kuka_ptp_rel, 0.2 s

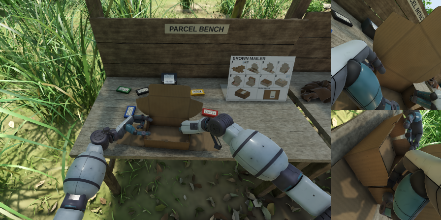R joints 30 38 -41 100 52 -43 -65, 668 -130 46, 61 -5 -79, 7 100 -2, 0, tips 24 47 132, 28 65 135, 9 56 79. L joints 16 15 -5 82 95 -53 -1, 655 94 81, -5 -98 -18, -100 5 0, 48, tips 23 -11 153, 22 -104 154, 9 -54 93. Torso joints 564. Base. Head 0 46. Camera 113 0 766, 70 0 -72, 0 -100 0

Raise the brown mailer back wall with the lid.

L: GRIP(49.7)
L: SET_thumb({thumb_x -1.6, thumb_y 1.0, thumb_z 0.4})
L: SET_index({index_x -0.2, index_y -1.3, index_z 1.1})
